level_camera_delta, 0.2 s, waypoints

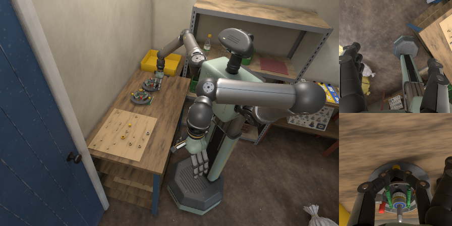R -10 1073 1490, 0 100 0, -28 0 -96, 0, tips 0 -9 145, 23 94 136, 0 5 145, -23 91 138. L 125 627 404, 0 100 0, -52 0 86, 126, tips 0 76 145, 23 -74 147, 0 -74 147, -23 -74 147. Base. Camera 1135, 6 70 71, 100 -8 0

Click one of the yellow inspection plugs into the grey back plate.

R500497500500500500504t500497500i500509493m500506502r500509493 L500499501500500500500 B500500500
